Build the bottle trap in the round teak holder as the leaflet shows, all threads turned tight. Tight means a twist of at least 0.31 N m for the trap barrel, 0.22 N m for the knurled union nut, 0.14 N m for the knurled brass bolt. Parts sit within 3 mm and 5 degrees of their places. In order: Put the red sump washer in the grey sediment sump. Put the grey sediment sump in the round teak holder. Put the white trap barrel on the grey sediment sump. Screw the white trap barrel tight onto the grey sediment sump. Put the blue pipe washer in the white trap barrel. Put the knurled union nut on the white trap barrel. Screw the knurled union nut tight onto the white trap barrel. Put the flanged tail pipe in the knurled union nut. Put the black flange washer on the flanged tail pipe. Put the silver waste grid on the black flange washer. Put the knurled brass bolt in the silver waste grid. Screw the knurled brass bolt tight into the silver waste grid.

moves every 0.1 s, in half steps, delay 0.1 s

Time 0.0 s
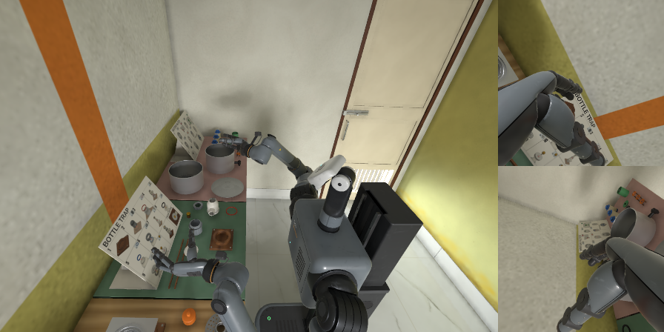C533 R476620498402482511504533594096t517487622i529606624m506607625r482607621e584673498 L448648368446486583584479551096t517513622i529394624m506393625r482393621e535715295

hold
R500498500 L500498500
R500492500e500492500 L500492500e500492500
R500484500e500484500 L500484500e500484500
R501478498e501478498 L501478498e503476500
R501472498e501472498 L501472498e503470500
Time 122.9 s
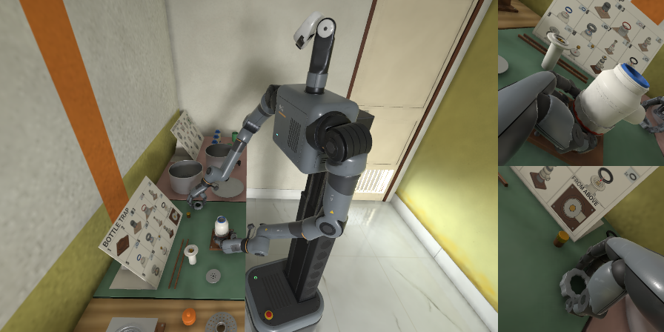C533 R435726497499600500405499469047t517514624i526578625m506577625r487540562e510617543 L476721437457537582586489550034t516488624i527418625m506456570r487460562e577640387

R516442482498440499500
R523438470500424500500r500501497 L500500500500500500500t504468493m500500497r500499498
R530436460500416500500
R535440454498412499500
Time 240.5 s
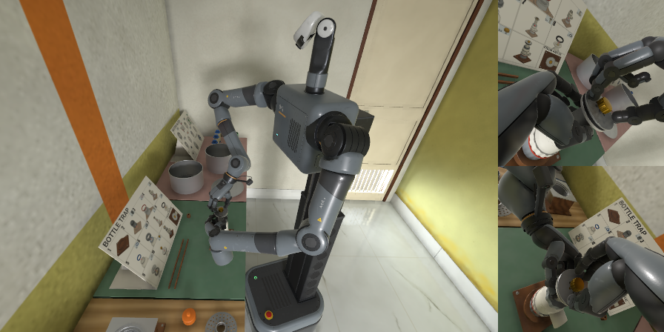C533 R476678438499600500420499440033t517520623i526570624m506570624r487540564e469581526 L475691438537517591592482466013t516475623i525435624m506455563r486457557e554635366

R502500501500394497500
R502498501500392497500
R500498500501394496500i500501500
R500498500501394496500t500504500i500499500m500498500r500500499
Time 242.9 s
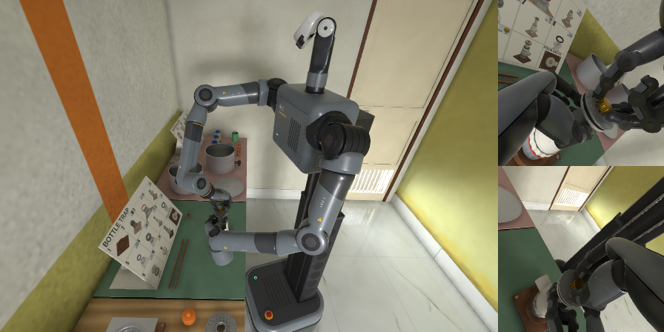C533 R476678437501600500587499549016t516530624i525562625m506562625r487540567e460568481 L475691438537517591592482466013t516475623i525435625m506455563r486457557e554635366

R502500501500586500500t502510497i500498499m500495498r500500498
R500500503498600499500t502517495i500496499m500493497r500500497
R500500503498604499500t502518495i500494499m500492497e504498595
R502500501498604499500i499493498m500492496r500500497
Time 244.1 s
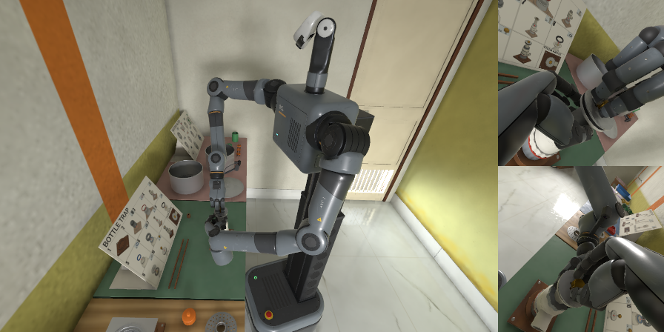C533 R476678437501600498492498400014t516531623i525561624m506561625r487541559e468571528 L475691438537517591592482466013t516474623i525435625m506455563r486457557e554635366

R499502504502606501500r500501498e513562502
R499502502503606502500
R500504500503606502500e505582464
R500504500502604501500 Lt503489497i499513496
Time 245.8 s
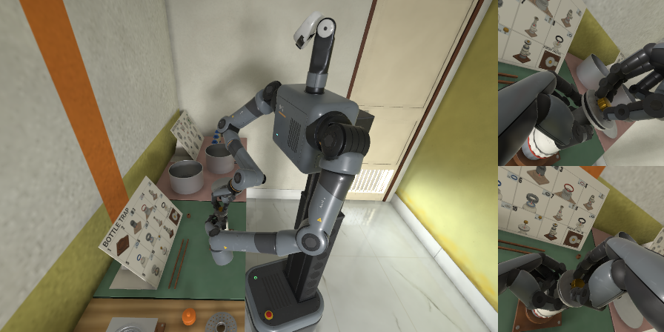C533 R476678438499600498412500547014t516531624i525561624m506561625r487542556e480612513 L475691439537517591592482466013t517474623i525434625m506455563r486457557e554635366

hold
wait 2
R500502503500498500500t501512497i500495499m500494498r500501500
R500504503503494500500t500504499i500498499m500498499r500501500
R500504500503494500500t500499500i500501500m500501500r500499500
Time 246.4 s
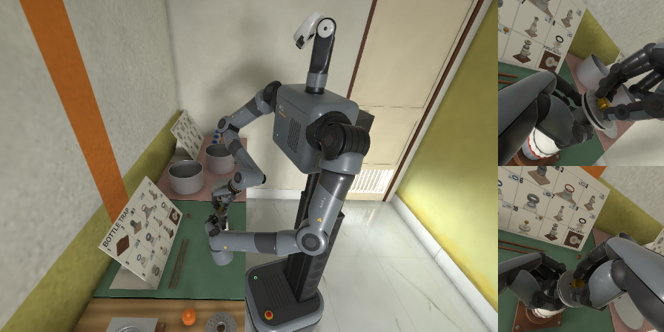C533 R476678438499600498411499546014t516531624i525561625m506561625r486543556e480612513 L475691439537517591592482466013t517474623i525434625m506455563r486457557e554635366

R500504500501490498500t500499500i500501500m500501500r500499500
R501504498501466498500t500498500i500502500m500502500
R500502500503438500500t500498500i500503500m500503500e472452527
R500500500501416498500t499495500i501506500m500506500r500500502
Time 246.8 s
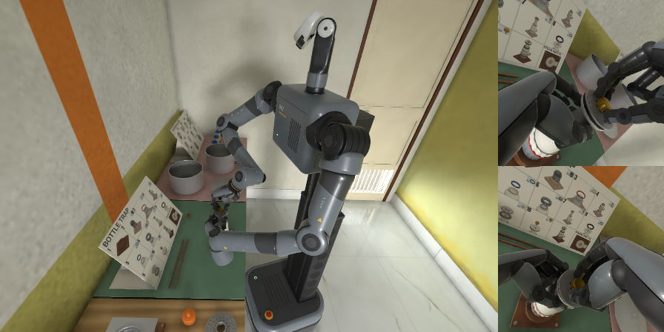C533 R476678438499600500404499529018t517529624i525564625m506563625r487542556e478610515 L475691438537517591592482466013t517474623i525434625m506455563r486457557e554635366

R500500500501402498500t499492500i501507500m500507500r500499505e470416550
R502500501501394498500t499491500r500498506
R502500501500394497500r500498506e485408551
R500500503500394497500t500496500r500500505
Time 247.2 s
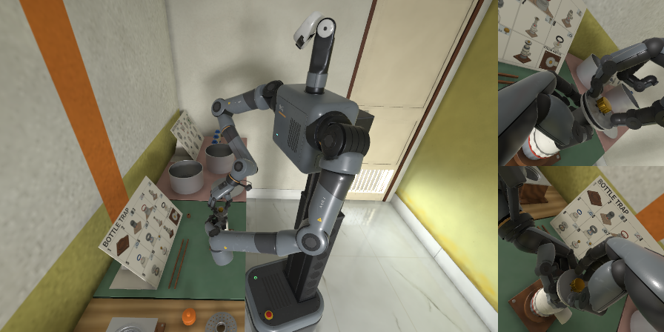C533 R476678437499600501409500458033t516521624i526571625m506570625r487540562e472594524 L475691438537517591592482466013t517474623i525435625m506455563r486457557e554635366

R500500503500392497500t500499500r500500504e493418530
R500500503500394497500t500502500 Lt501488498
R500500503500394497500t500503500
R502500501498394496500
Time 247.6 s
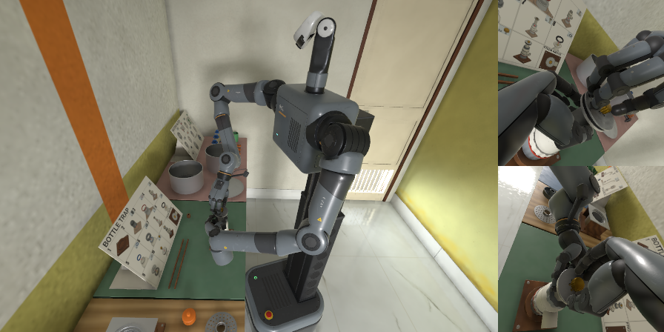C533 R476678438499600501466501406034t516520624i526571624m506570625r487540566e470577530 L475691438537517591592482466013t516475623i525435625m506455563r486457557e554635366

R500500500501392496500
R499500502501392496500m500501500e467462428
R497498500500392497500t500501500
R499498502502394497500
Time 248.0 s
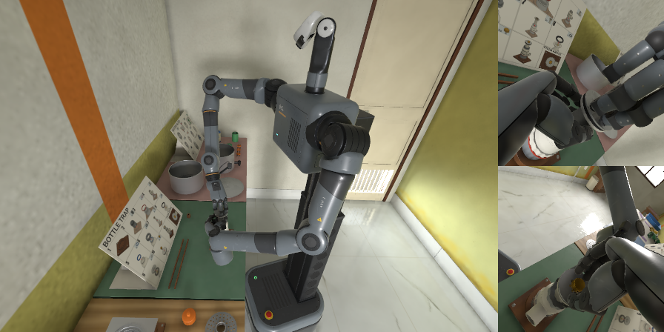C533 R476678438499600500545500411033t517522624i526571624m506571625r487540566e464567520 L475691438537517591592482466013t516475623i525435624m506455563r486457557e554635366

R499498502502396497500
R497498500501394498500
R498498499501394498500
R500498497501392498500e497514410
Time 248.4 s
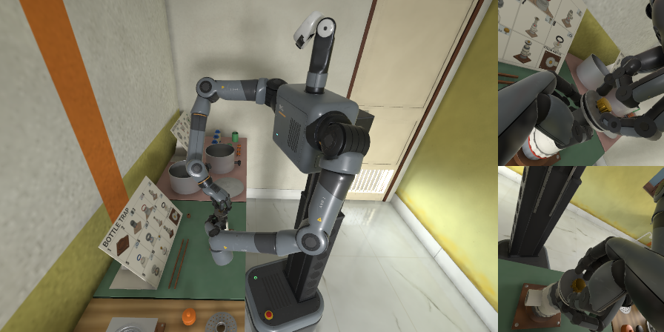C533 R476678438500600499595500468032t517523624i526571624m506571625r487540566e460565502 L475691438537517591592482466013t516475623i525435624m506455563r486457557e554635366

R498500499501396498500
R498500499503402500500
R498498499503416500500
R500498500503448500500
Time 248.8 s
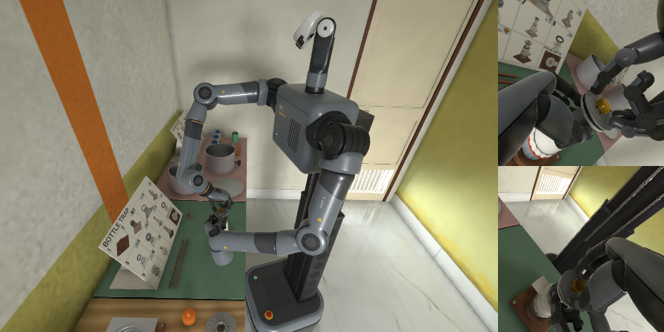C533 R476678437500600500591500541032t517523624i526571624m506571625r487540566e460567484 L475691438537517591592482466013t516475623i525435624m506455563r486457557e554635366

hold
Lt503487497
hold
hold
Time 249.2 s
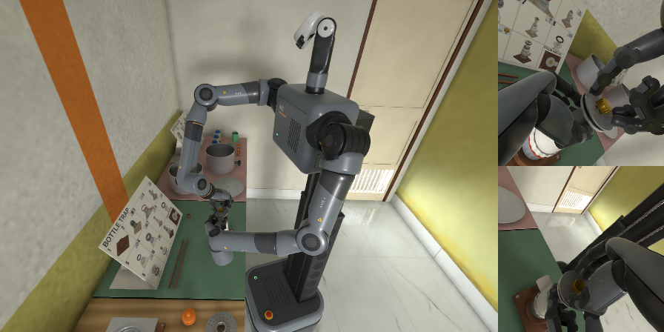C533 R476678438500600501584499554032t517523624i526571624m506571625r487540566e461567479 L475691438537517591592482466013t516475623i525435624m506455563r486457557e554635366

R501500498
Rt500506500i500495500m500494500
R501500498500504500500t500511500i499489500m500489500
R500500500500506500500t500512500i499489500m500488500
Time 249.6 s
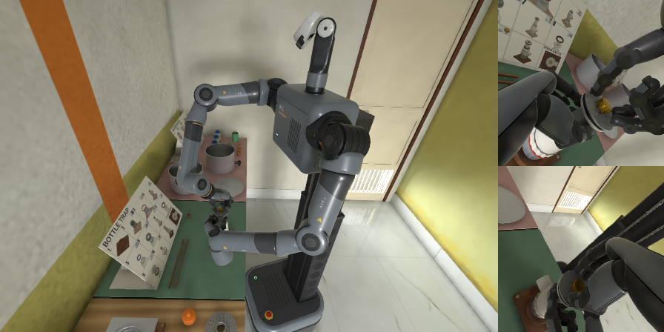C533 R476678437500600501584499554027t517525624i525569625m506568625r487540566e461567479 L475691438537517591592482466013t516475623i525435624m506455563r486457557e554635366

R499500502500508500500t500503499i500499499m500498499
R502500501500522500500t501506498i500500499m500499498r500501499
R502500501500548500500t502512496i500498499m500496497r500500497
R503500502498574499500t502514495i500495498m500494497
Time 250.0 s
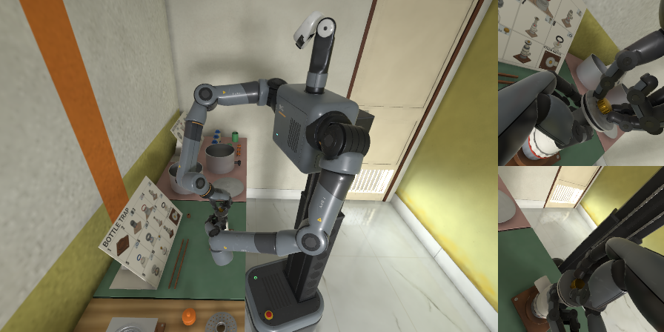C533 R476678437500600501591499541016t516531623i525563624m506564624r487540566e460567481 L475691438537517591592482466013t516475623i525435624m506455563r486457557e554635366

R503500502498592499500t502514496i499493499m500493498r500500497
R503500502500602500500i499493498r500500497e499496592
R503500502500606500500m500493498r500500497
R504498501498606499500r500500497
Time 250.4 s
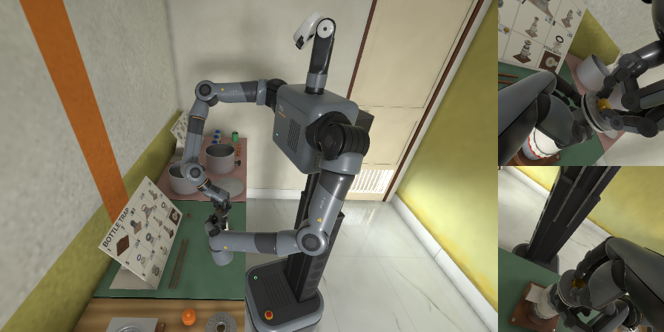C533 R476678438501600501597499474014t516532623i525562624m506562624r487540562e459568497 L475691439537517591592482466013t516475623i525435624m506455563r486457557e554635365

R504498498497606500500i500495499r500500497
R504500498497606500500
R504500498498606499500r500501498
R504498498498606499500
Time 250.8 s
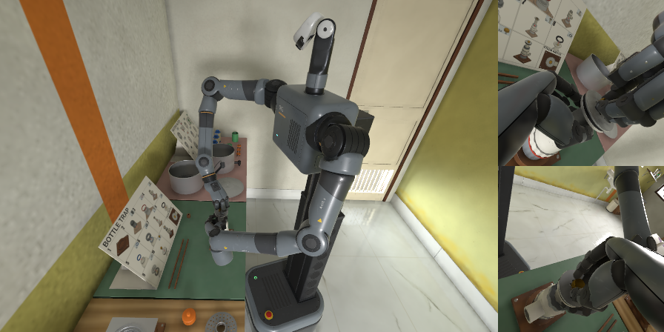C533 R477678437501600499549498413014t516532623i525562624m506562624r487540558e463568517 L475691438537517591592482466013t516475623i525435624m506455563r486457557e555635365

R502498497500606500500
R501500498500606500500i500495498r500501499
R499502502499606502500
R500502503500608503500e522566517
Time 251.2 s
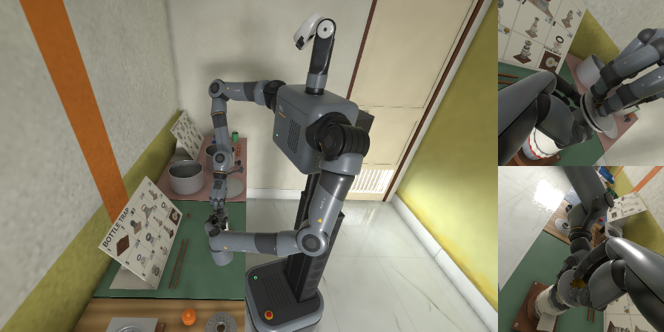C533 R477678437501600498472498404014t516532623i525562624m506562624r487542557e469573530 L475691438537517591592482466013t516475623i525435624m506455563r486457557e554635365

R502502501502606501500
R500502497502604501500e507578470
R500504497502606501500
R498504499502606501500e513592445
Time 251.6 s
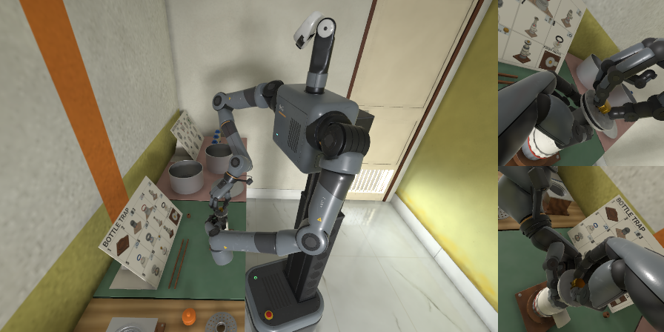C533 R476678438500600498412499452014t516532623i525562624m506562624r487542557e473588529 L475691439537517591592482466013t516474623i525435625m506455563r486457557e554635366

R498504499503606502500
R497504500503600502500e528588439
R499504502502592501500
R500504500502570501500
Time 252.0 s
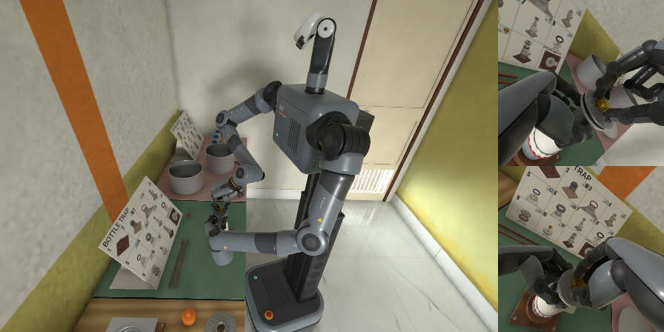C533 R476678438499600498404500526014t516532623i525562624m506562624r487542557e477607518 L475691439537517591592482466013t517474623i525434625m506455563r486457557e554635366

R502504501503532500500
hold
hold
R499500502500500500500
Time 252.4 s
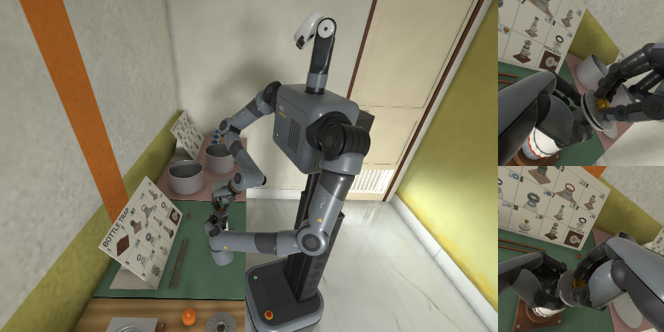C533 R476678438499600499412500547014t516532623i525562624m506562624r487542557e481614513 L475691439537517591592482466013t517474623i525434625m506455563r486457557e554635366

hold
hold
hold
R500500500
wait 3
Rt502513496i500494498m500495498r500501500
R500502500500498500500t501506498i500497499m500497499
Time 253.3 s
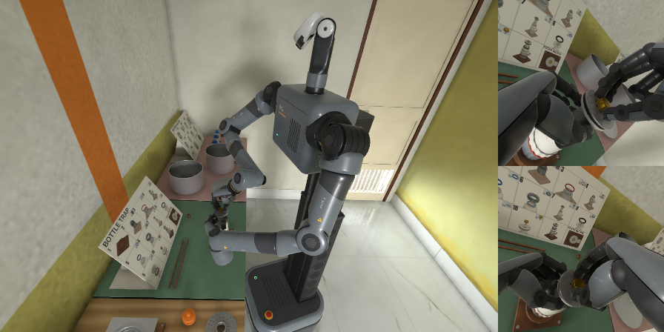C533 R476678438499600499412500547014t516532623i525562624m506562624r487542557e481614513 L475691439537517591592482466013t517474623i525434625m506455563r486457557e554635366

R499504502502494501500t500499500i500501500m500500501r500499500
R499504502502494501500m500501500r500499500
R502502501501490498500t500499500i500502500m500502500
R503502500501466498500t500499500i500502500m500503499
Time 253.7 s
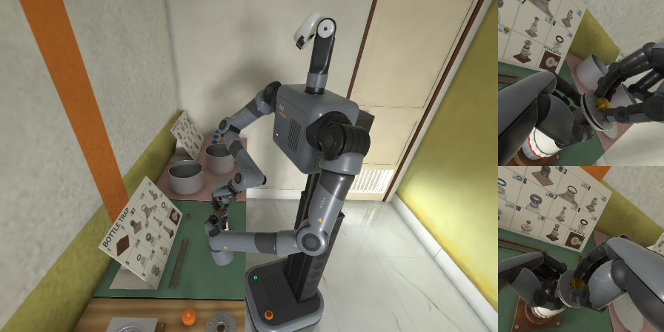C533 R476678438499600500410499544017t517530623i525563624m506563624r487542557e481614513 L475691438537517591592482466013t517474623i525434625m506455563r486457557e554635366

R501502498501438498500t500497500i500504500m500504500e472450531
R500500500501416498500t499492500i501507500m500506500r500499504
R502500501498402499500t499491500r500499505e469414554
R502500501498394499500t499491500m500504500r500499507
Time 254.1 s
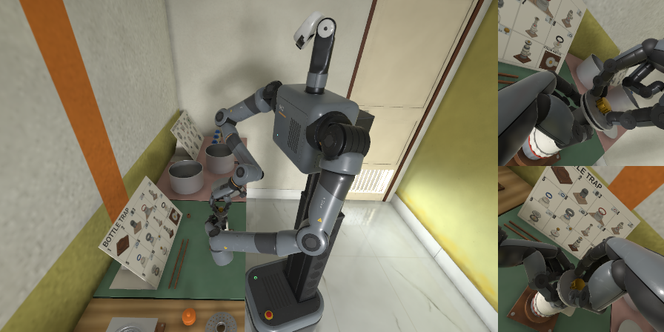C533 R476678437499600500400499496027t517526623i526569624m506568624r487541559e476605519 L475691438537517591592482466013t517474623i525434625m506455563r486457557e554635366

R500500503501392498500i500501501r500500506e483408552
R500500503500394497500
R502500501500394497500t500500501i500501500r500500503e490418530
R502500501500394497500t501507500i500499500m500498500r500500501
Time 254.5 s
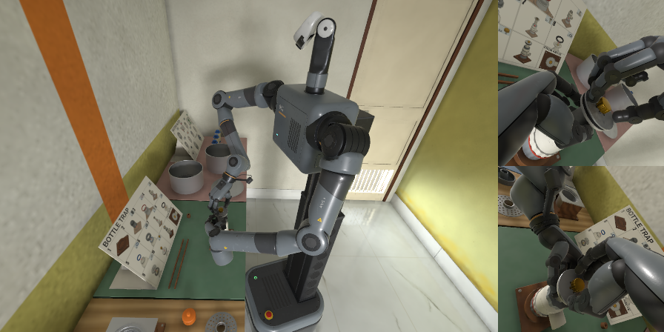C533 R476678437499600501433500426036t516519623i526571625m506571624r487541566e472586530 L475691438537517591592482466013t517474623i525435625m506455563r486457557e554635366

R499500502500392497500t501512498i500497499m500496499r500500497e478428486
R499500502500392497500t501515497i500495499m500494498r500500497
R500500500500392497500t501509498m500496499r500500497
R501498498500394497500t500493502i500503501m500504501r500500503
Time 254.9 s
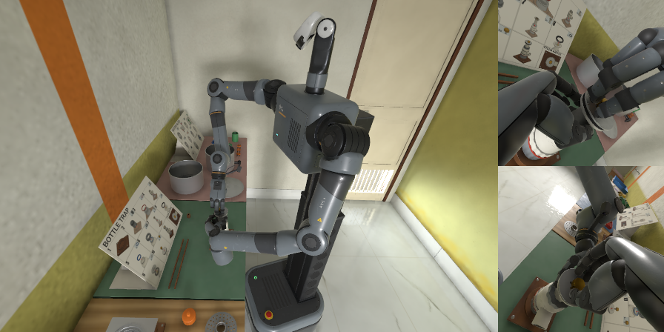C533 R476678438498600500506500400020t517531622i525568624m506567623r487541564e468571527 L475691438537517591592482466013t516474623i525435625m506455563r486457557e554635365

R500498500501394498500t499489502m500505502
R497498500502392497500t499488502
R497498500502394497500t499494500i500501500r500500501
R498498499501392498500t500499500
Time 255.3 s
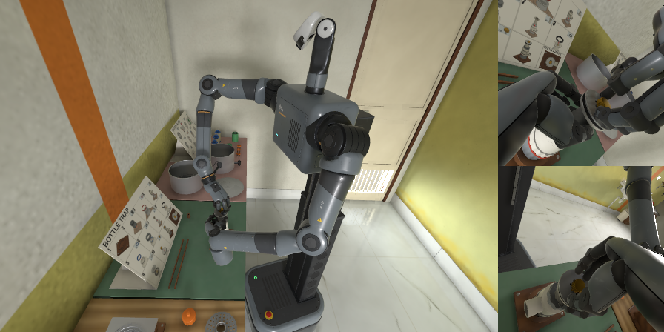C533 R476678438499600499575500434034t517521624i526571625m506571625r487541567e461565511 L475691438537517591592482466013t516474623i525435625m506455563r486457557e554635366

R501498498501392498500t500502500e492518414
R500500497503394500500t500503500
R498500499503394500500t500502500
R498498499503404500500
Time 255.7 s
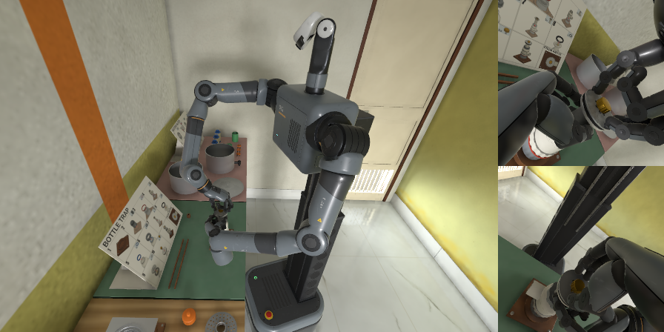C533 R476678437500600499600500507033t517522624i526571625m506571625r487540567e459567493 L475691438537517591592482466013t516474623i525435625m506455563r486457557e554635365

R501498498503416500500
R501498498502450501500
R501500498500482500500
R500500500500496500500
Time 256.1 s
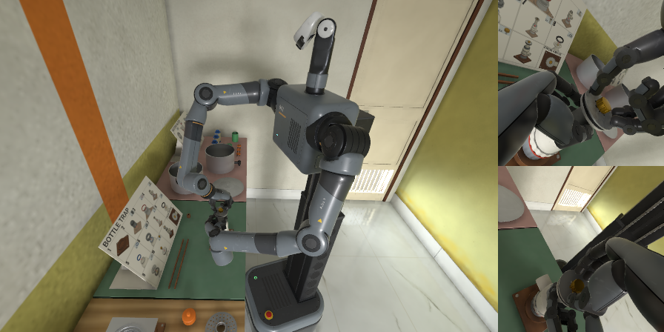C533 R477678437500600500584500554032t517522624i526571625m506571625r487540567e461566479 L475691438537517591592482466013t516474623i525435625m506455563r486457557e554635365

hold
hold
R501500498500504500500t500503500i500498500m500497500
R501500498500506500500t500508500i499492500m500491500
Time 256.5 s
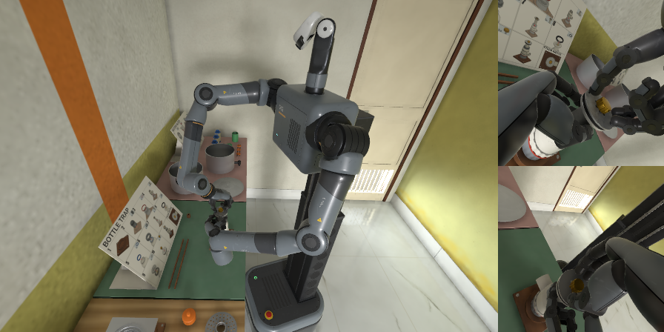C533 R476678437500600499584500554032t517522624i526571625m506571625r487540567e461566478 L475691438537517591592482466013t517474623i525435625m506455563r486457557e554635365

R502500501500506500500t500512500i499489500m500488500
R500500503500512500500t500506500i499494500m500498500
R500500500500534500500t500504499i500500499m500499499r500500499
R500500500500562500500t501509497i500499499m500498498r500500497
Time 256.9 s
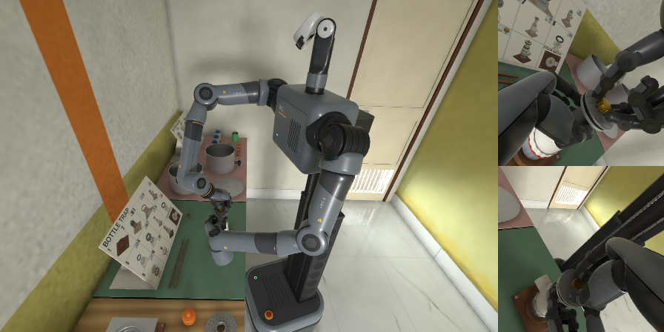C533 R477678437500600500589500546017t516529624i525563625m506563625r487540567e460566480 L475691438537517591592482466013t516474623i525435625m506455563r486457557e554635365

R500500503500584500500t502514495i500495498m500494497
R500500503500598500500t502512496r500500497
R502500504498606499500t502513496i499492498m500493498r500500497
R502498501497606500500r500500497e509494602
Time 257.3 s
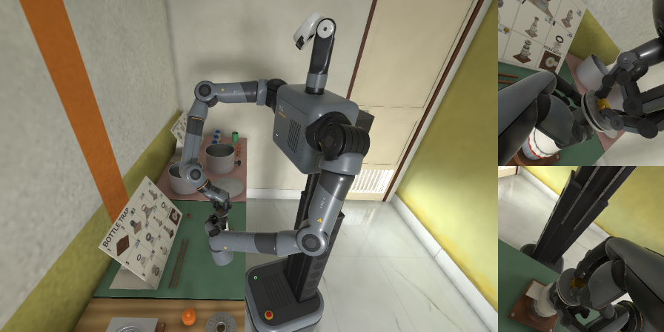C533 R476678437500600500599500483014t516532623i525564624m506562623r487541563e459567494 L475691438537517591592482466013t516474623i525435625m506455563r486457557e554635365

R502498501497606500500r500500497
R503500500498606499500t503513496r500500497
R503500500498606499500
R503498500499606502500r500501497
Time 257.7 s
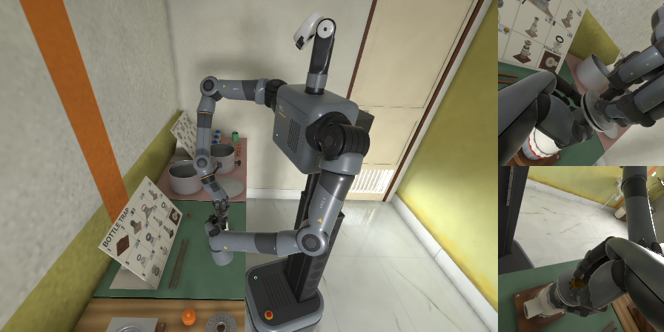C533 R476678437501600500558499418014t516532623i525563624m506561624r487541560e462567514 L475691438537517591592482466013t516474623i525435625m506455563r486457557e554635365

R502498501499606502500
R502500501499606502500
R500500503499606502500r500501499
R499502504500606500500e524556531
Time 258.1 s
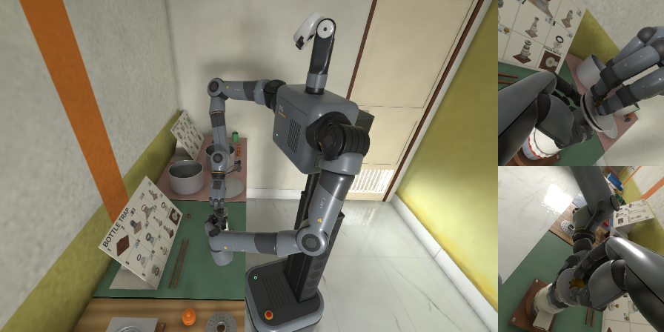C533 R476678438500600499482499402014t516532623i525563624m506561624r487542557e468571528 L475691438537517591592482466013t516474623i525435625m506455563r486457557e554635365

R499502504502606501500
R500502503503606502500e509574482
R502504501503606502500
R500504500502604504500e509588452
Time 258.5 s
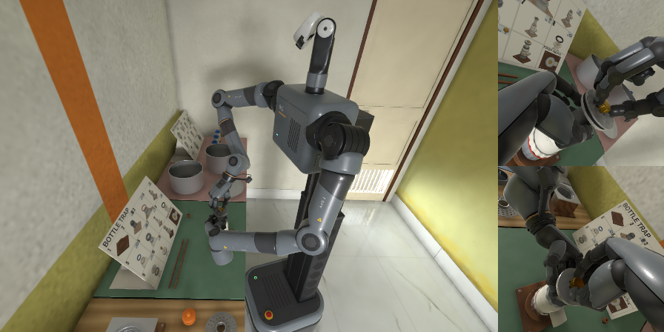C533 R476678438501600499417500444014t517532623i525563624m506561624r486542557e472585530 L475691439537517591592482466013t517474623i525434625m506455563r486457557e554635366

R502504501502606504500
R502504501502606501500e524592441
R502504501502596501500
R502504501503582502500
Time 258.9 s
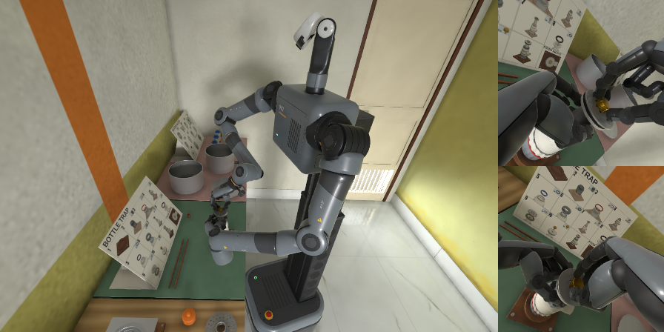C533 R476678438500600499402500518014t517532623i525563624m506560624r486542557e475603520 L475691439537517591592482466013t517474623i525434625m506455563r486457557e554635366

R502504501504552501500
hold
hold
hold
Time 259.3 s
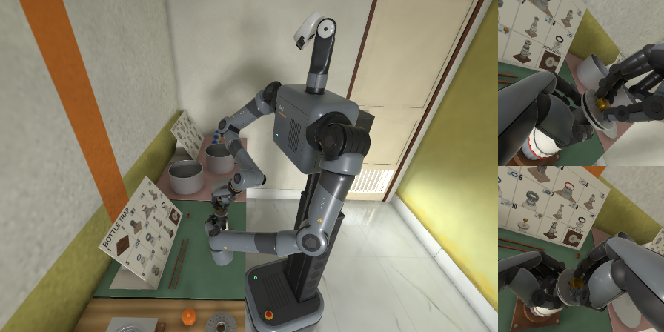C533 R476678438500600500412500547014t517532623i525563624m506560624r486542557e481613513 L475691439537517591592482466013t517474623i525434625m506455563r486457557e554635366

R500500500500500500500
hold
hold
hold
R500500500
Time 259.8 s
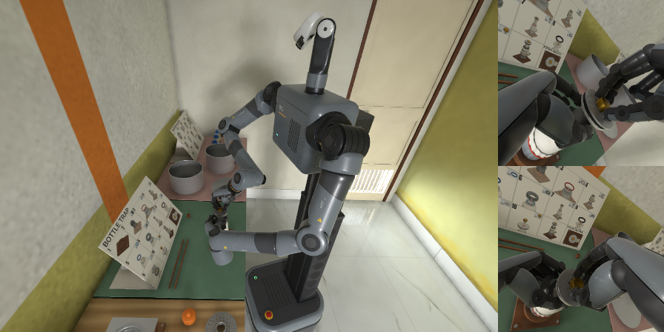C533 R476678438500600500412500547014t517532623i525563624m506560624r486542557e481613513 L475691439537517591592482466013t517474623i525434625m506455563r486457557e554635366

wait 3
R500502503500498500500t501509498i500495499m500496499
R499504504500494500500t500503500i500499500m500499500
R500504503500494500500t500499500i500501500m500501500
R500504500500490500500t500499500i500502500m500502500
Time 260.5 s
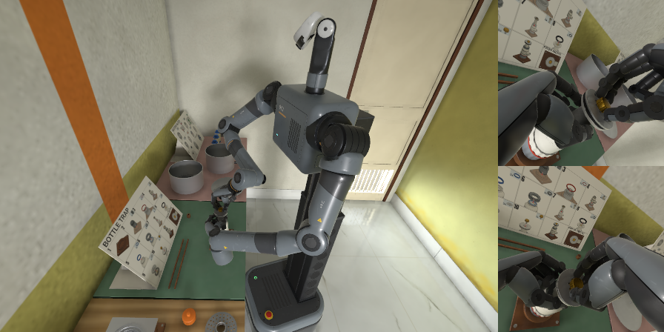C533 R476678439500600500411500545015t517530623i525563624m506560624r486542557e480613514 L475691439537517591592482466013t517474623i525434625m506455563r486457557e554635366

R498502499500466500500t500499500i500502500m500503500
R498502499501438498500t499498500i500503500m500503500e473450530
R500500500500416500500t499494500i501506500m500508500r500499502
R500500500500402500500t499492500i500505500r500499505e470416550
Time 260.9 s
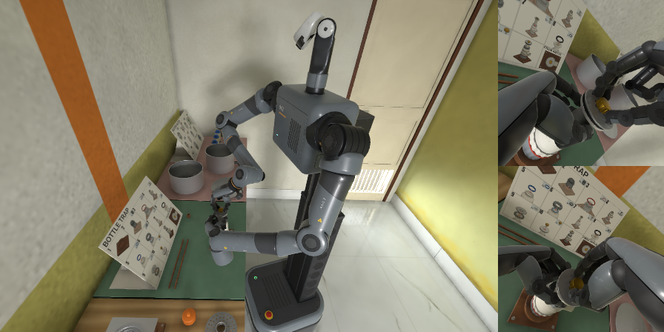C533 R476678438500600500401500514020t518529623i525566624m506564624r486542557e477607517 L475691438537517591592482466013t517474623i525434625m506455563r486457557e554635365

R500500500500394500500t499492500m500506500r500499505
R500500500500392497500t499493500r500499506e483406552
R502500501500394497500r500499505
R500500503500394497500r500499504e492416531
